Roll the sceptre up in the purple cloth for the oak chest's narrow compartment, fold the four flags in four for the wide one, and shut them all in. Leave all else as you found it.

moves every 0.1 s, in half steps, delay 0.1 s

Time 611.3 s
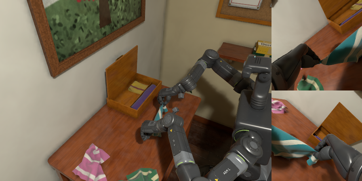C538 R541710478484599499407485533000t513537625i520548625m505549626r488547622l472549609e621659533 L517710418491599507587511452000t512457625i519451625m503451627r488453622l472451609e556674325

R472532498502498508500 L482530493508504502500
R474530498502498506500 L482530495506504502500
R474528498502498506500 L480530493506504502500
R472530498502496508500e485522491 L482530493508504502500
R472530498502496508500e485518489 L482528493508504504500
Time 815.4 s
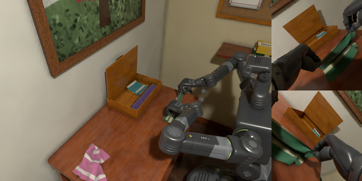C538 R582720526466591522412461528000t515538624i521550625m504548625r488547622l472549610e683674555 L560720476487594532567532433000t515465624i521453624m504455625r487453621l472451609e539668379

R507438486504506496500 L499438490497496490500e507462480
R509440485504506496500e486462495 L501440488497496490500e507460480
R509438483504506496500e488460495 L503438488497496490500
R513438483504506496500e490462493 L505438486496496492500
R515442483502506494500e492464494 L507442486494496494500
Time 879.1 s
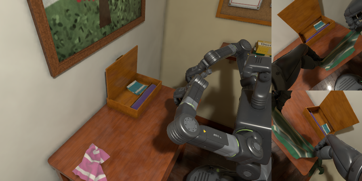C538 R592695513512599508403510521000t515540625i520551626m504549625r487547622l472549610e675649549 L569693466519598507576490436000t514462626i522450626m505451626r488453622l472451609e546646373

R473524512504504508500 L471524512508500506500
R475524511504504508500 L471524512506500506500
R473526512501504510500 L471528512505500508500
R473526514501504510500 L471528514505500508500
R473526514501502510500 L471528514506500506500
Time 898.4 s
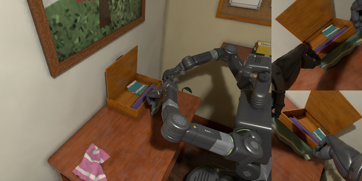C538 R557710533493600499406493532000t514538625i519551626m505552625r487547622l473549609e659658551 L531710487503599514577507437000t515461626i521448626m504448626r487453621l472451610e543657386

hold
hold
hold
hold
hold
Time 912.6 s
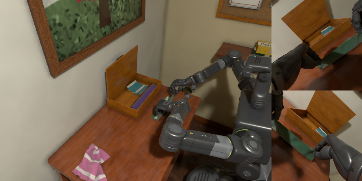C538 R569726526473596505409472531000t514538625i519551626m505552625r487547622l473549609e672671555 L543726481487595527575528440000t515461626i521448626m504448626r487453621l472451610e540667381

R523520485503500510500 L523522483506500506500e498518502
R525520486503500510500 L523522485507500508500e498518504
R525520486503500510500 L525520486507500508500t502474490
R525522486503500510500 L525522486505500508500
R523522485503500510500 L523522485505500508500
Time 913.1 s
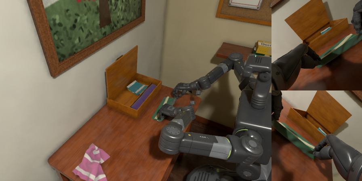C538 R575731523465593508412464530000t514538625i519551626m505552625r487547622l473549609e677677556 L549731478480592533572536441000t515461626i521448626m504448626r487453621l472451610e539672381

R523520485504500508500 L523520485507500508500
R523520485504500508500 L523520485508500506500
R523520485504500508500 L523520485506500506500
R521516489504500508500 L519516487504500506500
R515510491502500506500e506504498 L515512491504500504500e501512510
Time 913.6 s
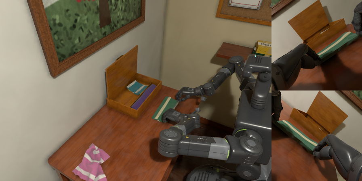C538 R581737520457590511415456529000t514538625i519551626m505552625r487547622l473549609e682682555 L555737475474589538570544444000t515461626i521448626m504448626r487453621l472451610e539680383

R508504495 L508506495
hold
hold
hold
hold
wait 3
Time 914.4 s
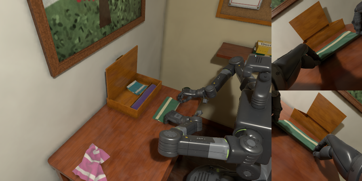C538 R583739519455588512417453529000t514538625i519551626m505552625r487547622l473549609e683683555 L557739474472588539569547444000t515461626i521448626m504448626r487453621l472451610e539682384

Rt503520492i501490496m500496498r500502500l499502501 Lt502478492i499511496m500505498r500497501l500498500
Rt502507496i502501499m499504499r500508500l500506501 Lt501492496i499500499m500497499r500491501l499492501
Rt501494498i501510500m499512500r500516500l499516501 Lt500507498i499488500m500489499r500482502l499486500
Rt501490499i500515501m500513500r500513500l500517500 Lt500511498i499486500m500488499r500487500l500485500
Rt501487501i500518500m500511501r501508499 Lt500514499i500484499m500488500r501492499
Rt500492501i500510499r500506500 Lt500508500i500493499m500494500r500495499l501493499
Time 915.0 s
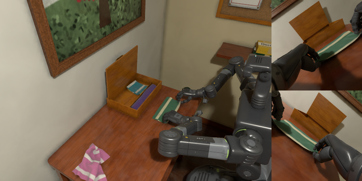C538 R583739519455588512417453529014t515532624i521560626m504563625r487561622l472564610e683683555 L557739474472588539569547444015t515467624i521437626m504437625r487438622l472437610e539681384

Rt500498500i500503499m500501500l500502499 Li500499500m500498501
Li500502500
R502498496 L502496496m500501500r500499500l500499500
hold
R504496496 L504496496
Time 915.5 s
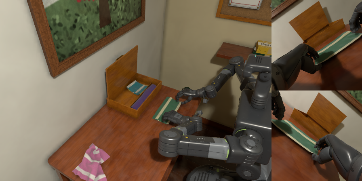C538 R583739519455588512417453529023t515528624i521566625m504566625r487566622l472568609e683683555 L557739474472588539569547444023t515473624i521434625m504434625r487434622l472432609e539681384

L504496496
R502496496
R502496496 L502498496500500502500
hold
L502498498
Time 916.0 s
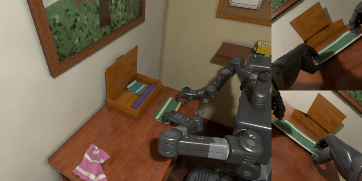C538 R583739519455588512417453529023t515528624i521566625m504566625r487566622l472568609e683683555 L557738473471588539568547444023t515473624i521434625m504434625r487434622l472432609e539681384

hold
hold
hold
R502496496500500496500 L502496496498500496500
R504496496498500492500 L504496496495500492500
R506494494495500486500 L506494494491500487500
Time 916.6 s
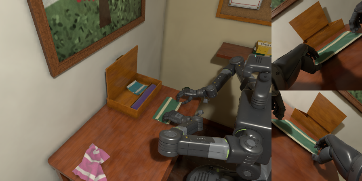C538 R584738519456589512416455529023t515528624i521566625m504566625r487566622l472568609e683683555 L558738473473589538569545444023t515473624i521434625m504434625r487434622l472432609e539681384

R508492493493500482500 L506492494489500485500
R506488492493498480500 L508490493487500485500
R506486492493496480500 L507486490485498485500e502468500
R506478492493494480500 L505478488485498487500e500460494
R504472492495492480500 L501470488485498489500e502460492
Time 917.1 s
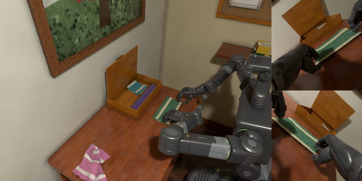C538 R586737517472596505409472530023t515528624i521566625m504566625r487566622l472568609e683679555 L560736471485595527575529440023t515473624i521434625m504434625r487434622l472432609e539676383

R498470492497490484500 L495468484487498491500e503464486
R495472492499488488500 L487468479490496495500e503466480
R490474493501488490500 L481468477492494498500
R489474491500486492500 L479466479492492498500
R487478491500486494500 L477468477492492498500
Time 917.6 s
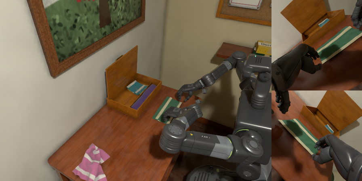C538 R585730516484599502403484521023t515528624i521566625m504566625r487566622l472568609e681673555 L557729467490598517578518440023t515473624i521434625m504434625r487434622l472432609e540667379

R486478493500486494500 L475468476494492500500
R486476495500486494500 L475468476494492500500
R486474493500486494500e486474495 L475466478494492498500
R488476493502486494500 L477468479492492498500
R488478493502486494500 L477470479494492498500
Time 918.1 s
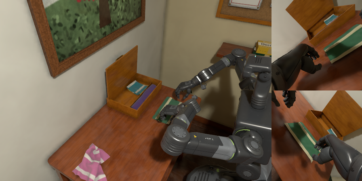C538 R582724514490599500401490508023t515528624i521566625m504566625r487566622l472568609e678668555 L551721461491599510583513446023t515473624i521434625m504434625r487434622l472432609e541661373

R488480493500488496500 L483474481494494500500
R492484494500492496500 L487480485496496500500e505484490
R498490496500496498500 L495488492498498500500e506486496
hold
L502500498
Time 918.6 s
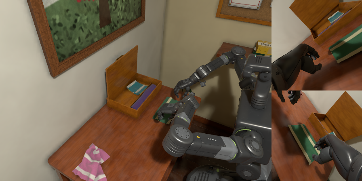C538 R580721513493600500400493500023t515528624i521566625m504566625r487566622l472568609e675664554 L547716457491599506585510449023t515473624i521434625m504434625r487434622l472432609e542657369

hold
R498498498t500496500i500503500m500504500r500504500l500504500 L498498498t500499500i500502500m500502500r500503500l500503500
R494500496500494500500t500491500i500509500m500510500r500510500l500510500 L489498489500498500500t500496500i500504500m500504500r500505500l500505500
R490502493500486500500t500490500i500510500m500510500r500510500 L475498478500494500500i500504500m500504500r500505500
R485504491502478498500l500507500 L458498465500492500500i500505500m500504500r500505500l500505500
R479504489502470498500 L447498457500492500500t499497500i500505500m500504500r500505500l500505500
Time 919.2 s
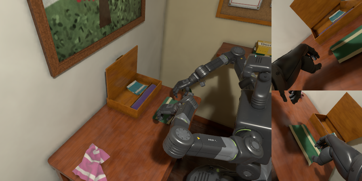C538 R579722513493600499400493495038t515521624i521573625m504574625r487574622l472576609e674664554 L544716456491599505586510450017t516470624i521438625m504438625r487438622l472436609e543657367

R477506487502468498500 L441498452500492498500t499497500i500505500m500504500r500505500l500505500
R477506489500468498500 L441498452500490498500i500505500m500505500r500506500l500505500e507512446
R477506489500468496500 L441498452500490500500t500497500i500505500m500505500r500506500l500505500e509510450
R477506489502466498500 L441498452500490500500t500497500i500505500m500505500r500505500l501505500e509510454
R477506489502466498500 L441498452500490500500t500496500i500505500m500505500e513510457
